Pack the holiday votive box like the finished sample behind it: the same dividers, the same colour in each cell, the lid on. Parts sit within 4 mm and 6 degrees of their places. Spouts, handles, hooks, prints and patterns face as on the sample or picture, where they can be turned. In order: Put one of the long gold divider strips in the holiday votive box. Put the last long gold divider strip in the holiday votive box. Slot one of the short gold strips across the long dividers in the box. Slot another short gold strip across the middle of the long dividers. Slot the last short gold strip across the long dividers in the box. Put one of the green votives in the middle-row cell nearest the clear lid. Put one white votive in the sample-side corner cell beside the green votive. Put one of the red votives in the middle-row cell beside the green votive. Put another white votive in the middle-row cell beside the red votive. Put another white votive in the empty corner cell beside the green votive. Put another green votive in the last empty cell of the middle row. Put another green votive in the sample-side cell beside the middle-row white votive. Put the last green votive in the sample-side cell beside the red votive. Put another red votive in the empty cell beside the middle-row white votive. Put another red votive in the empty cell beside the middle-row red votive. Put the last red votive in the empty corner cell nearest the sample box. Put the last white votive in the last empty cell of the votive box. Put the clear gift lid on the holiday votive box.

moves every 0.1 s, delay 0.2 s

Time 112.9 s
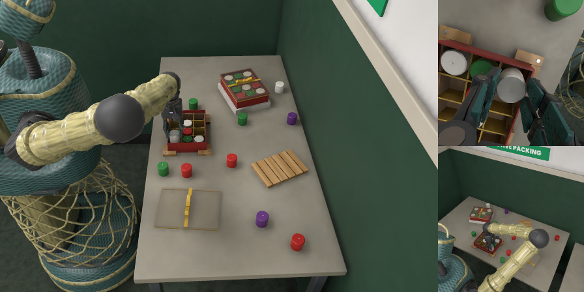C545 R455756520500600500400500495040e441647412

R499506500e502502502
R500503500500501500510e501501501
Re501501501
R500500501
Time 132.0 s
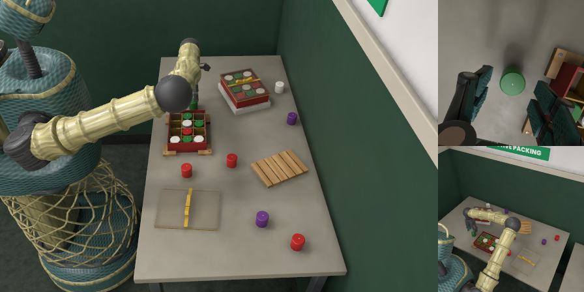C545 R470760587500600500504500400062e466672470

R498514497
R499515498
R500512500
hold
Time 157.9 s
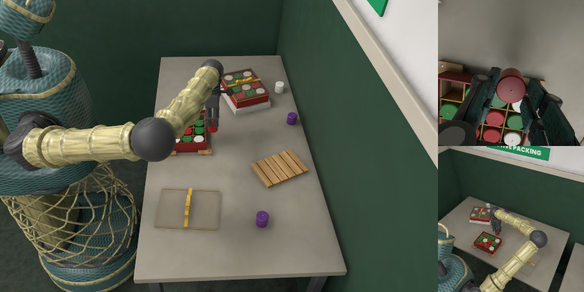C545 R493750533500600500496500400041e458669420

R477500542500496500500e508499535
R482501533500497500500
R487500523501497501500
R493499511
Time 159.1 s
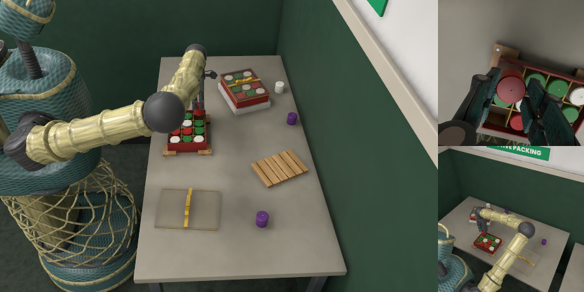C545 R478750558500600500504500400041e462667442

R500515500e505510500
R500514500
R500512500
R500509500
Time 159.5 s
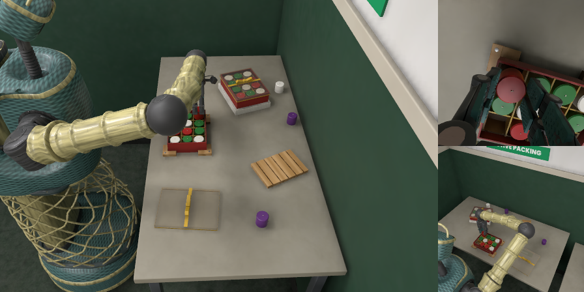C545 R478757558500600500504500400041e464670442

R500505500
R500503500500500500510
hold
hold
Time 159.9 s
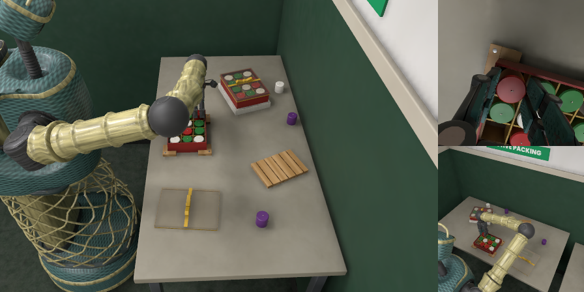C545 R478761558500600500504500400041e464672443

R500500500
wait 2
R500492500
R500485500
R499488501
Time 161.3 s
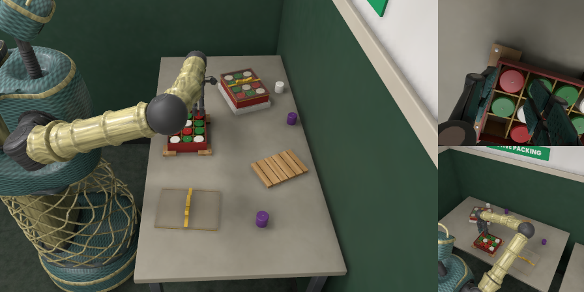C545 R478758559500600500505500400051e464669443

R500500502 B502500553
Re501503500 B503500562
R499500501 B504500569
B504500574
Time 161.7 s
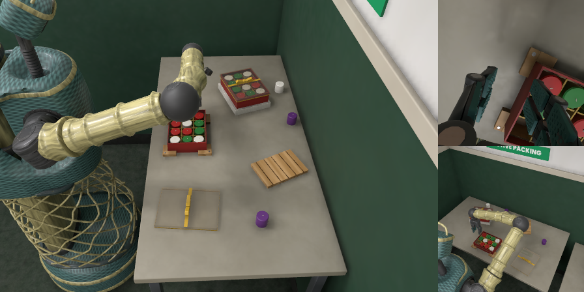C545 R474758574500600500515500401051e473670461

R499500501 B504500577
B504500577
B504500574
B504500570
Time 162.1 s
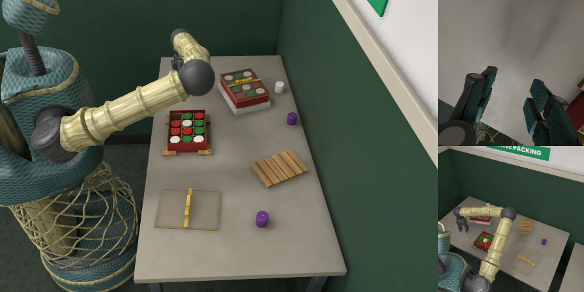C545 R457758608500600500538500408051e483670494

B504500564
B503500556
R501500499 B502500545
B502500534
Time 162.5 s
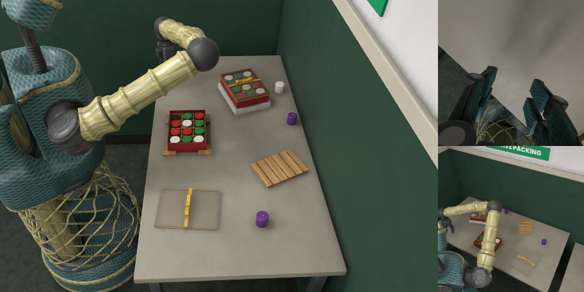C545 R439758630500600499555500416051e486670527

B502500521
B501500509
R501499499
hold
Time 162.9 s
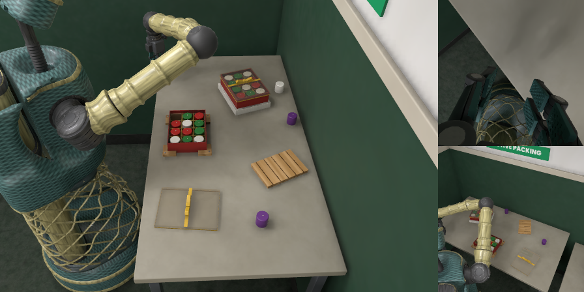C545 R425758643500600499565499424051e485670544

hold
hold
hold
hold
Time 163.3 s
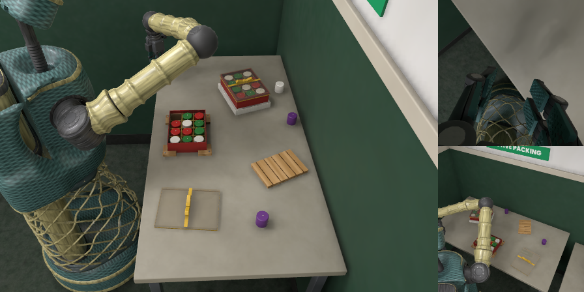C545 R424758644500600500566500424051e485670544

R515497497500505500511
R532495495500511500500
R546492493501515500500e513499473
R552491491501517500500e514500470
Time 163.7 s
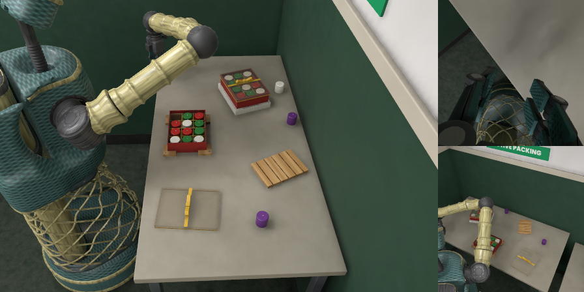C545 R425758644500600500565500424051e486670543

R555491491500518500500e513499470
R554490491500517500500e510498474
R554491492500517500500e509499476
R554491492500518500500e508500478
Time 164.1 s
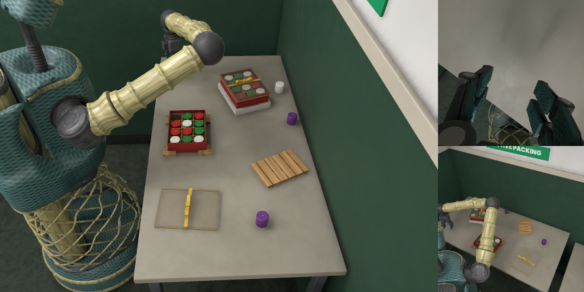C545 R448754640500600500543500410062e491669530

R554491491500518499500e506499480
R554491491500518499500e505499481
R554491492500518499500e505501484
R554491492500518500500
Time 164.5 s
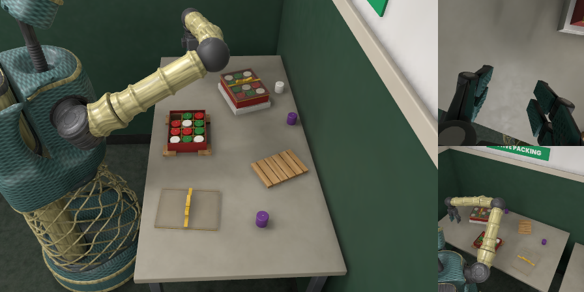C545 R469751637499600500521500402062e495669520

R554492491500517500500
R554491491500517499500e503501490
R554490491500518499500e503503493
R554491492500518499500e502503496
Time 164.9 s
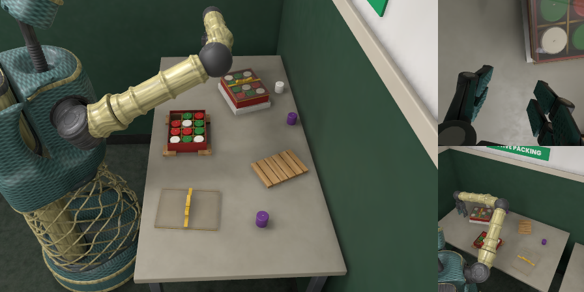C545 R496747633499600500490500400062e497670514

R554491492500518499500e501502498
R553490492500518499500e501503501
R554491491500517500500e501504503
R554492492500517500500e501506506
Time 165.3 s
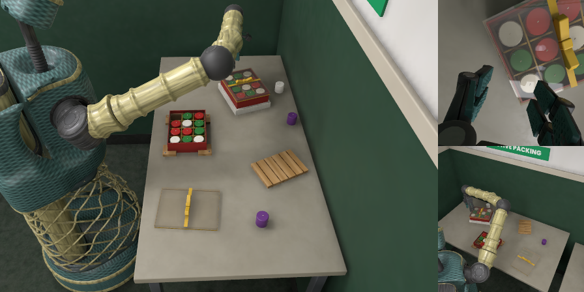C545 R520743629500600500464500407062e498671511

R554491492500518499500e500506510
R553492492500518499500e499506513
R553494492500518499500e500510518
R554499492500518499500e500514521
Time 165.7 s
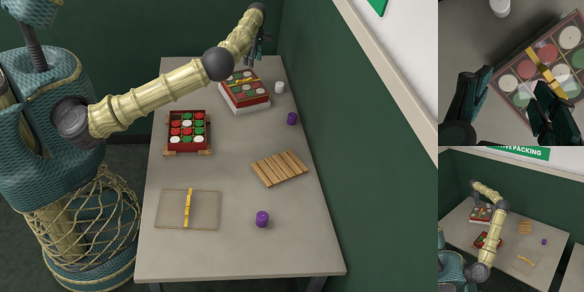C545 R544739626499600500441499420062e499674514

R552511493500516499500e500521524
R546522494500515499500e501526526
R535537496499512498500e502530520
R523544498500508498500
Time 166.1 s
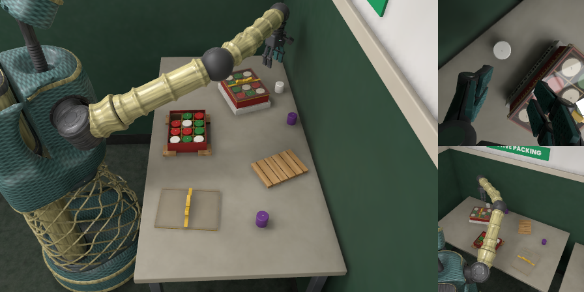C545 R567739622499600500422499438062e498680523

R511540500
R504530500500501499500
R501517500
hold
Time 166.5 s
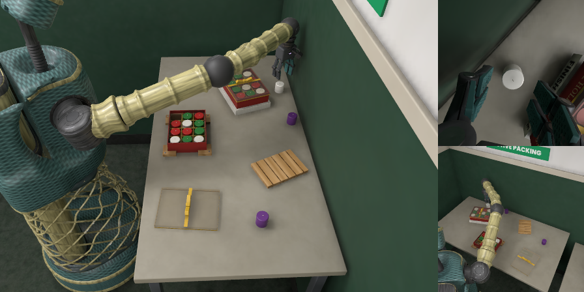C545 R578755621501600500414501449062e500691528

R499501501
hold
R499502501
R496508501500499502500
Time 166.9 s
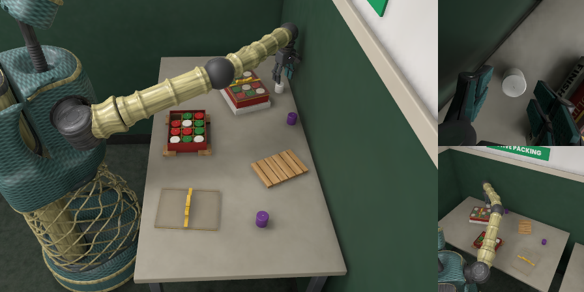C545 R578759621501600500414501449062e500693528

R493515501
R494517501500500502500
R498514500
R499508500
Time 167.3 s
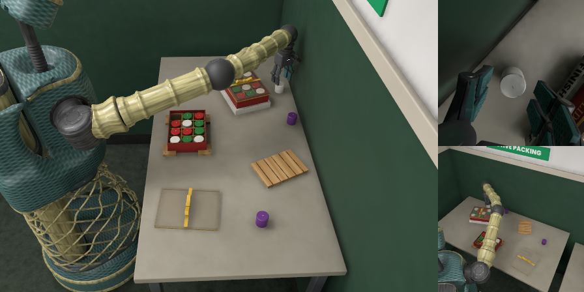C545 R577763621500600500414500449062e500694528

hold
hold
R500499500500500500468
hold
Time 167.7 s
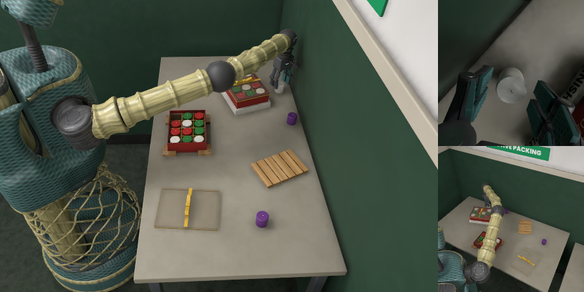C545 R576767621499600500414499449062e501696528

hold
hold
R499497501
R499484500
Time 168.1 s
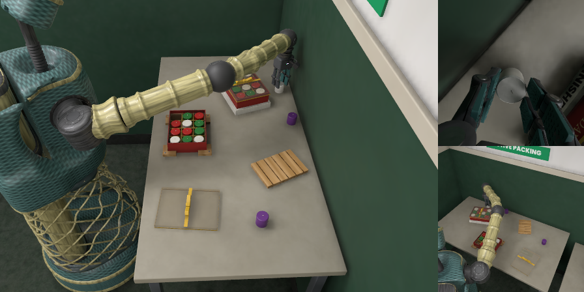C545 R576767621499600500414499449041e501696528

R497470499
R493456497e498479492
R488450495500501500500e498474487
R481450490500502500500e499468477
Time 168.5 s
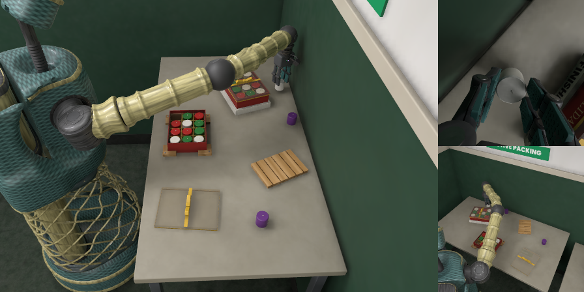C545 R576761621499600500414499449041e500692528

R473455486500503500500e500467468
R464465482500504501500
R458474479500505501500
R454486477500505501500e499476453
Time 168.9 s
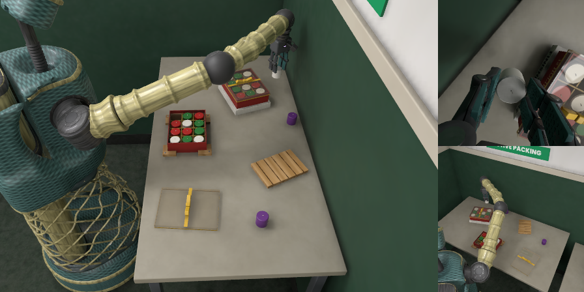C545 R568741617500600500413500451041e500679517

R451494476500506501500e499482454
R450501476500506502500e498486457
R450504476499506502500e497488460
R450505475499505501500e496490462
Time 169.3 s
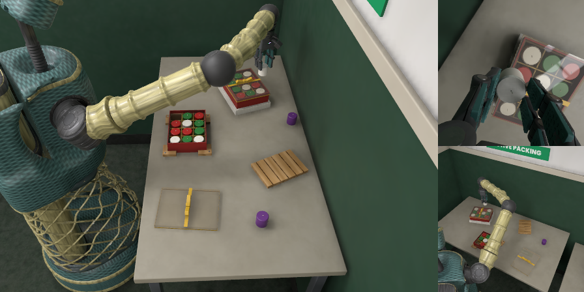C545 R552733608500600501410500457041e499668497

R451506476500505501500e495491464
R451506475500506501500e495493466
R451506476500506501500e495494469
R450506476499506501500e494494470
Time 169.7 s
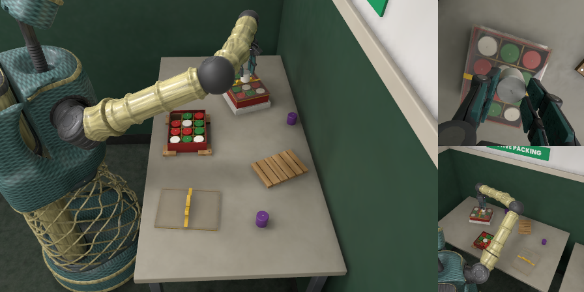C545 R531734598500600500406500465041e497663480

R450506476499506502500e493494472
R450506476500505502500e493495474
R451506475500505501500e493496474
R451506475500506501500e493497477
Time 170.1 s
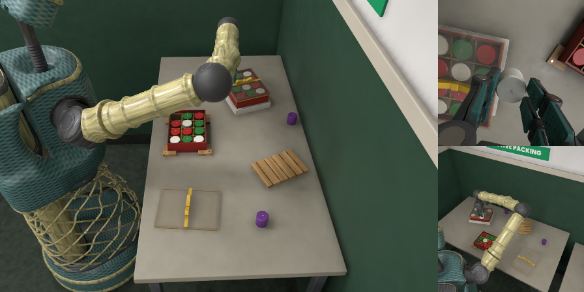C545 R510737587500600501404500473041e495660467

R451507476499506501500e493497479
R451506476499506501500e493496481
R450506476500506501500e492496482
R450507476500505501500e493496483
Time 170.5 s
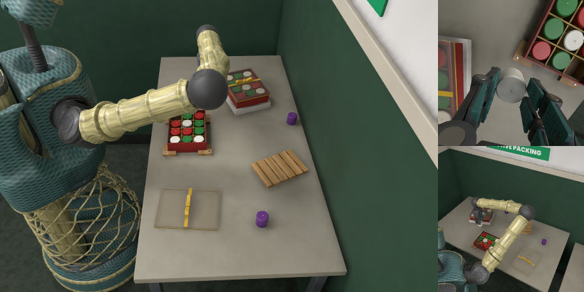C545 R486740575500600501402500482041e491658456

R451509476500505501500e493497486
R454514478499506501500e496498490
R458517480499505501500
R471519486500503501500
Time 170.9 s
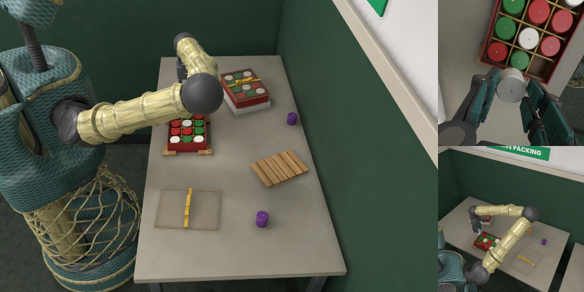C545 R468742565500600501401500489041e488656448

R483518492500502501500
R493511497
hold
R499500500
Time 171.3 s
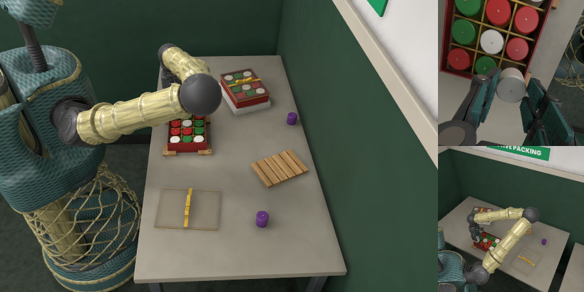C545 R452750557500600501400500496041e487655447

hold
hold
hold
hold
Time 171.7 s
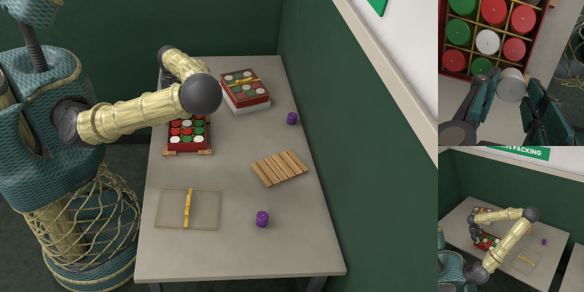C545 R452751557499600501400499496041e488656447

R500500501
hold
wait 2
R502501501
R505503502499499499500
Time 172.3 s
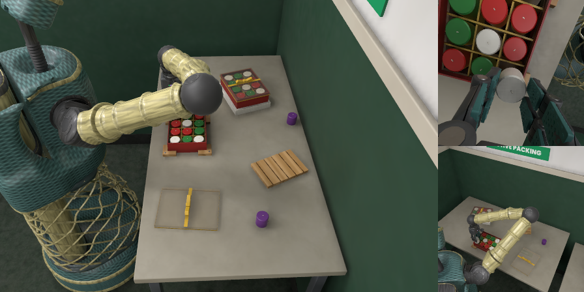C545 R452751557499600501400499496041e488656448

R505506501
R502508501
R499510500e504506503
R499512500
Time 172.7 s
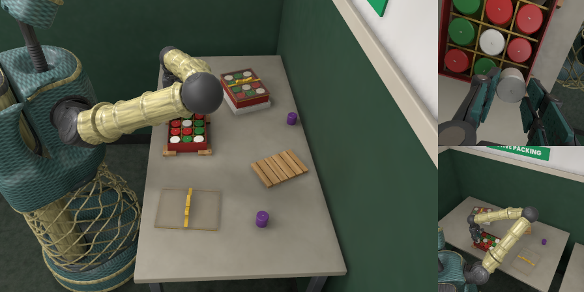C545 R453753558500600500400500495041e488656449

R500514500
R499514500
R499512501
R500509501
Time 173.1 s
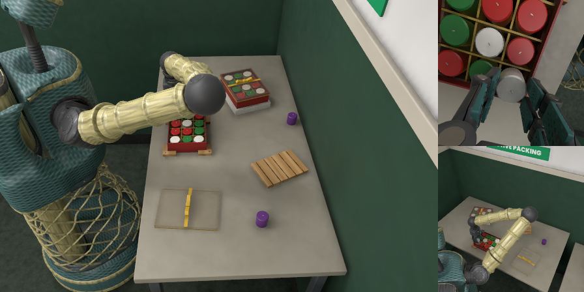C545 R453759557500600500400500495041e490658451

R500505500
R500503500500500500510
R500502500500500500509
hold
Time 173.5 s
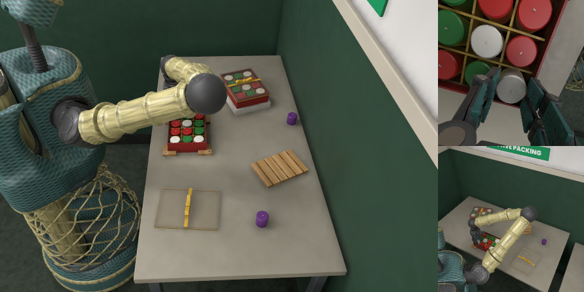C545 R453762558500600500400500496041e491659452

hold
hold
hold
R501491498
R504482493500500499492e495500482
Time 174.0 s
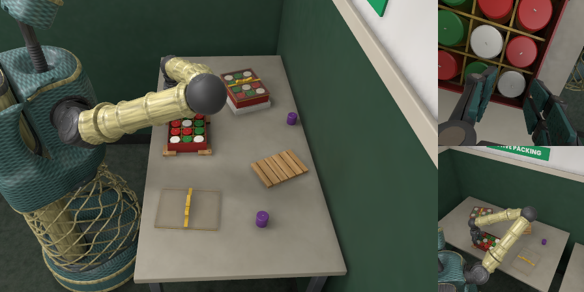C545 R453762558499600500400499496050e491659452

R512481480500501499494e493509464
R520486467e491520448
R526492459500501500500
R528497457500501500500
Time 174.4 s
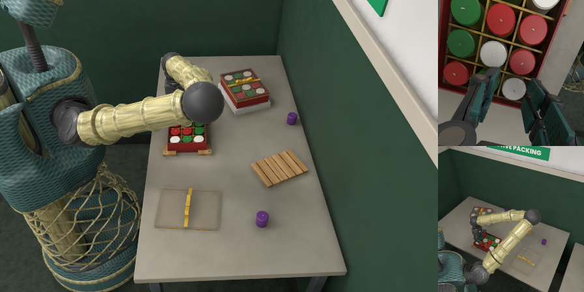C545 R457756552500600500400500496044e489660444

R528499457
R528500455499501500500e482547443
R527501454e480553444
R525502453499502499500e478559449
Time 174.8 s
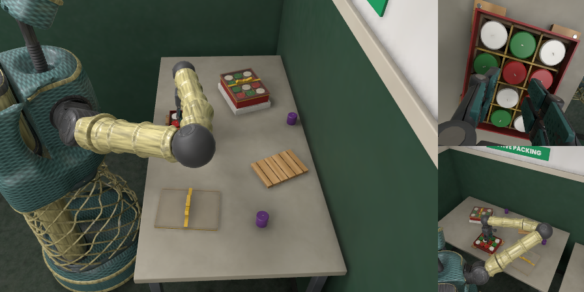C545 R469754533500600501400500497044e483675417

R520501453e475560454
R516501454e474564460
R511501455499501500500
R508502455
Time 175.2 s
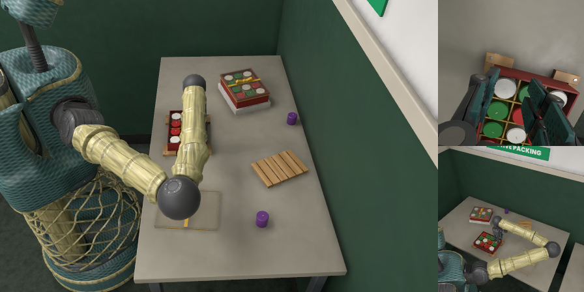C545 R479755513500600501400500499044e473701394

R505501453499501499500e466560475
R501500449498502499500e461556476
R496501445e454551475
R493501446499501500500e451539477
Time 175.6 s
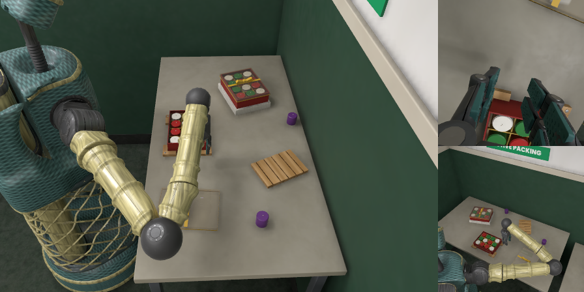C545 R483755496500600502400500500044e460730381

R490501448499501500500e447525476
R487501448e443516476
R486501448498501500500e442510478
R486502448498502500500e439506479
